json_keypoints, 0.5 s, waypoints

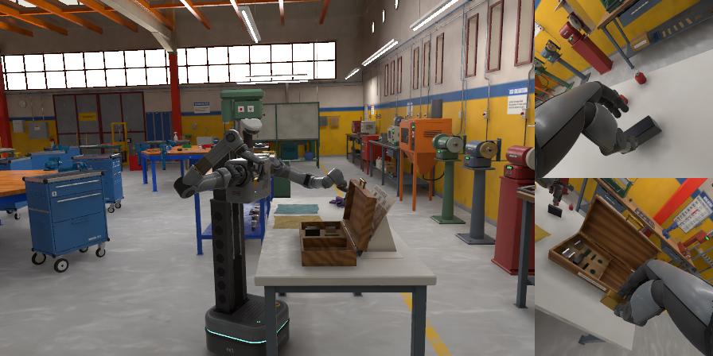R 330 -416 1156, 1 0 -100, 94 34 0, 8, tips 17 33 123, 24 58 125, 6 58 124, -14 43 56. L 594 262 896, -1 -1 -100, -63 -78 1, 47, tips 17 -15 124, 26 -79 125, 6 -79 125, -13 -40 66. Base. Camera 1220 -2008 1429, -46 88 -15, 89 46 -3
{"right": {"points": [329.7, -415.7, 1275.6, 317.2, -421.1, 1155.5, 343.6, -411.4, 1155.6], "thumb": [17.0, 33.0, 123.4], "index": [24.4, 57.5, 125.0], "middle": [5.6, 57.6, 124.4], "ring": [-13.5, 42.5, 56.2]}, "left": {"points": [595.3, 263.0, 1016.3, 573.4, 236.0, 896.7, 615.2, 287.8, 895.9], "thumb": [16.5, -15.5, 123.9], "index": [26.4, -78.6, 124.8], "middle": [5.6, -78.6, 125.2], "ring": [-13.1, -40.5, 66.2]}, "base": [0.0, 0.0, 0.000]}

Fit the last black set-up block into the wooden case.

{"right": {"points": [329.6, -415.5, 1276.4, 320.9, -419.5, 1156.4, 339.7, -412.6, 1156.5], "thumb": [20.9, 58.0, 113.4], "index": [23.4, 41.5, 118.1], "middle": [5.6, 47.6, 119.3], "ring": [-13.4, 42.6, 56.1]}, "left": {"points": [594.5, 262.6, 966.6, 574.8, 238.2, 846.9, 612.3, 284.7, 846.2], "thumb": [17.2, -18.6, 123.1], "index": [26.3, -75.2, 123.9], "middle": [5.6, -74.7, 124.0], "ring": [-13.1, -40.5, 67.2]}}
